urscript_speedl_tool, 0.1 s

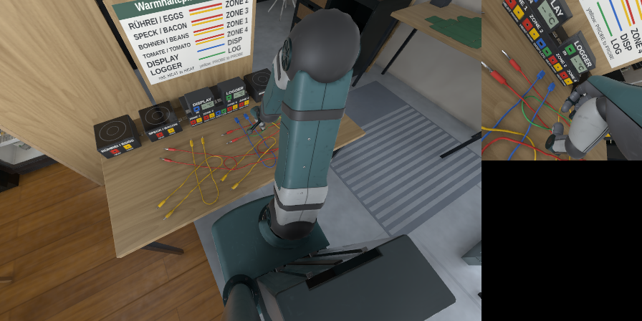R 88 654 569, 24 97 11, -39 -1 92, 12, tips 17 28 106, 18 65 107, 6 43 74. Base. Head -20 60. Camera 1581, 0 87 50, 100 0 0

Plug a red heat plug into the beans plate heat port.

speedl(in_tool([0.176, 0.138, 0.025, -0.13, -0.14, -0.58]), a=5)
rq_move(219)
set_thumb([0.000, 0.000, 0.000])
set_index([0.000, 0.000, 0.000])
set_middle([0.000, 0.000, 0.000])
set_base([0.000, 0.000, 0.00])
set_head([0.00, 0.00])
